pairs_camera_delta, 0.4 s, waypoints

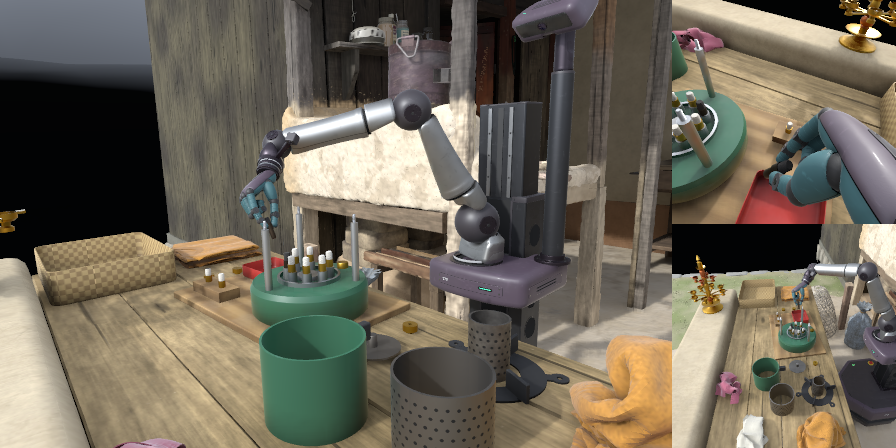R -156 -3 1068, 35 92 -19, -75 15 -65, 2, tips 15 35 124, 16 60 126, 7 44 65, -10 42 57, -22 41 52. Base. Camera 347, -4 -98 -19

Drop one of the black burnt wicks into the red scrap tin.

position x=-2 y=+60 z=+18 rotation rx=-0.4 ry=+0.0 rz=-0.5 grip=-2 thumb thumb_x=+1 thumb_y=+8 thumb_z=-2 index index_x=+1 index_y=-8 index_z=-2 middle middle_x=+0 middle_y=+0 middle_z=+0 ring ring_x=+1 ring_y=-1 ring_z=+0 little little_x=+1 little_y=-1 little_z=+0 | base forward=-1 left=+0 turn_left=+0.0
